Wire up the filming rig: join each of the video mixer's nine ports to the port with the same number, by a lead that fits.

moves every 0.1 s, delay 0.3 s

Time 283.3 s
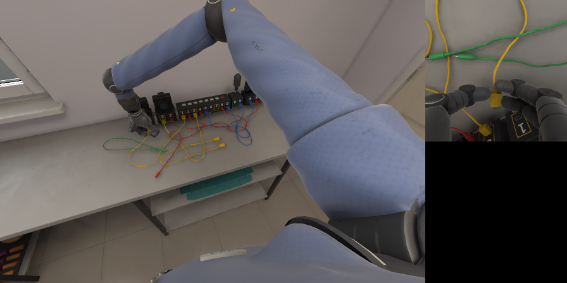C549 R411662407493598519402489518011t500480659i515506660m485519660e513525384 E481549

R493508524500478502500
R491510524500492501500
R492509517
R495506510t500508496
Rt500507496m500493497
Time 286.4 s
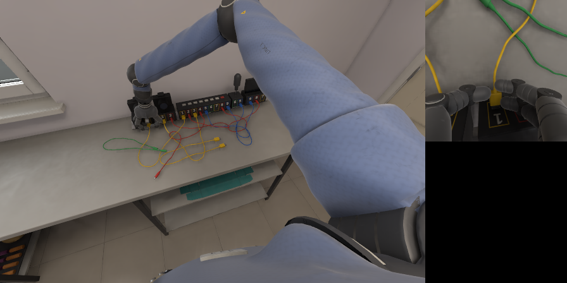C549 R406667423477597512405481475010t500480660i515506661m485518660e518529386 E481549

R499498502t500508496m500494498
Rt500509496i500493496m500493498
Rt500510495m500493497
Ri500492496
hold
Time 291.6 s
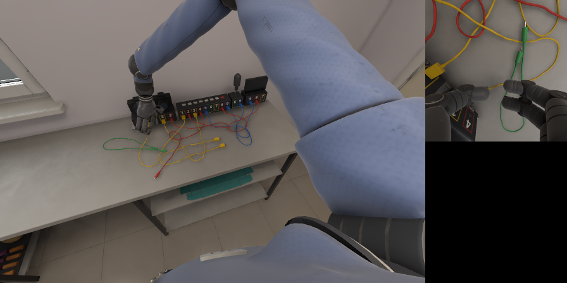C549 R415656407484598488492486401020t500478659i515521660m485520660e513507379 E481549

R507499489502459499500e497516504
R507499488502458500500e495516504
R507499488502457500500e497517505
R507500487501457500500e498518505
R507501487501457500500e496515503
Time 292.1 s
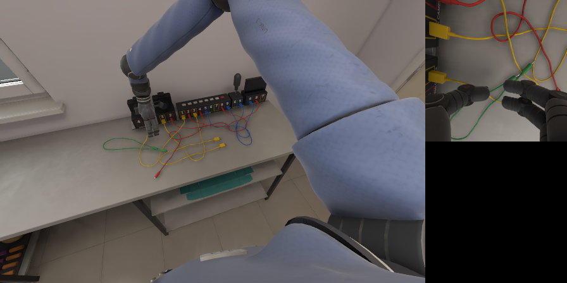C549 R419656402496599484564490423020t500478659i515521660m485520660e511510380 E481549

R507502487501457501500e495509501
R506502488501457501500e494504499
R507504488501457501500e495504499
R507505488501457502500e495500498
R507506489500457502500e498502500
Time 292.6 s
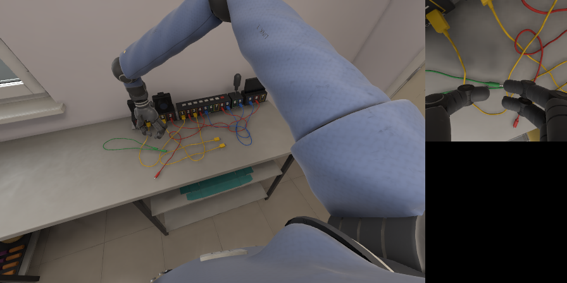C549 R423658396505599488599494492020t500478659i515521660m485520660e511515381 E481549

R506506490500456502500e498502500
R506508490499457502500e501508503
R506507490499457502500e499504501
R506507490499458501500
R505506491499461501500
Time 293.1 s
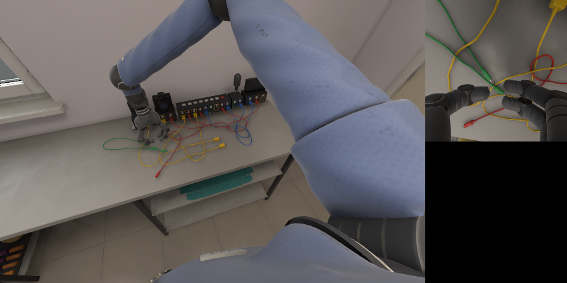C549 R427661391508600495575497566020t500478659i515521660m485520660e511515381 E481549

R504505491498466501500
R504503494499475501500
R502501497500488501500
R500500498500497500500
hold
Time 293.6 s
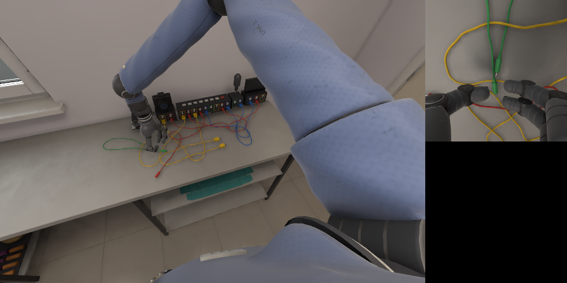C549 R430665387508600498519500598020t500478659i515521660m485520660e509510379 E481549

R499499499500500500500
hold
hold
R500513497500498500500
R500526495500496499500
R500527495
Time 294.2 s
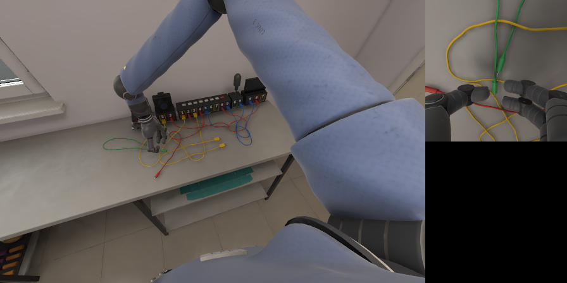C549 R430666387508600499515500599020t500478659i515521660m485520660e509510379 E481549

R500517498
R501508499
hold
R500501499
hold
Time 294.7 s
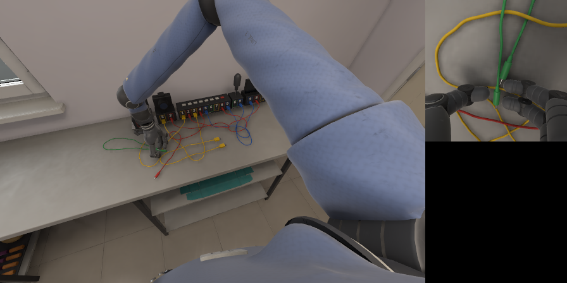C549 R431676386509600498512500599020t500478658i515521660m485520660e506517380 E481549

Rt500499501
hold
Rt500503501i500495500m500495500
hold
Rt500499501
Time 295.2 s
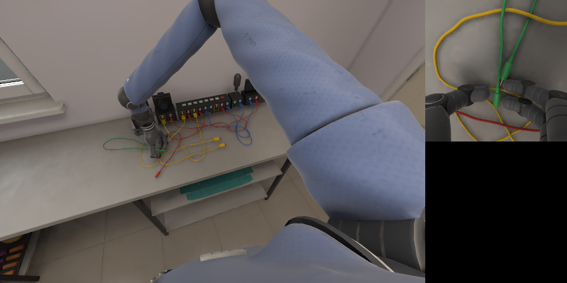C549 R430676386509600499512500599020t500478658i515521660m485520660e506518380 E481549

Ri500495500m500495500
Ri500495500m500495500
R500500499i500495500
Ri500495500m500495500
Ri500495500m500495500
